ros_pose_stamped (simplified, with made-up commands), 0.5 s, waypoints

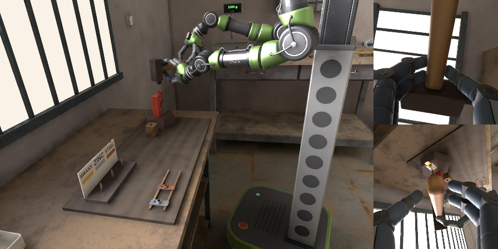R 511 19 1061, 6 63 -77, -98 19 8, 36, tips 0 -27 145, 12 26 147, -12 26 147. L 535 160 1057, 98 -19 10, 9 -2 -100, 19, tips 0 19 144, 12 -18 145, -12 -18 146. Base. Camera -143 1094 1300, 48 -77 -42, -86 -51 -6
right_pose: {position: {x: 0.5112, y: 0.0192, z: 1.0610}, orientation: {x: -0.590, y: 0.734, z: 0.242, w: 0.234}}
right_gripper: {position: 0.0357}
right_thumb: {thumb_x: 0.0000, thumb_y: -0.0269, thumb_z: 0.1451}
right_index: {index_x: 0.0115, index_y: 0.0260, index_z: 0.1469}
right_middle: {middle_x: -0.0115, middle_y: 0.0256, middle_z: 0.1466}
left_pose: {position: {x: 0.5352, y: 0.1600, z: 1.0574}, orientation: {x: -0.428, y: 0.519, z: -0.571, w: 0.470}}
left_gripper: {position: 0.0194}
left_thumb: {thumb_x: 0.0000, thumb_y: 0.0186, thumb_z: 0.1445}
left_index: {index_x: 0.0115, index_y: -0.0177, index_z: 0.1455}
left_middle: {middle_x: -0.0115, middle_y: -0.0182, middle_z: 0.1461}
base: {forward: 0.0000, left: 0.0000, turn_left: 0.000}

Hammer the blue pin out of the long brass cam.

right_pose: {position: {x: 0.5107, y: 0.0185, z: 1.0614}, orientation: {x: -0.587, y: 0.736, z: 0.242, w: 0.236}}
right_gripper: {position: 0.0137}
right_thumb: {thumb_x: 0.0000, thumb_y: -0.0157, thumb_z: 0.1451}
right_index: {index_x: 0.0115, index_y: 0.0131, index_z: 0.1469}
right_middle: {middle_x: -0.0115, middle_y: 0.0136, middle_z: 0.1466}
left_pose: {position: {x: 0.5353, y: 0.1596, z: 1.0588}, orientation: {x: -0.430, y: 0.516, z: -0.571, w: 0.471}}
left_gripper: {position: 0.0047}
left_thumb: {thumb_x: 0.0000, thumb_y: -0.0120, thumb_z: 0.1283}
left_index: {index_x: 0.0115, index_y: 0.0051, index_z: 0.1354}
left_middle: {middle_x: -0.0115, middle_y: 0.0071, middle_z: 0.1354}
base: {forward: -0.0001, left: 0.0001, turn_left: 0.000}
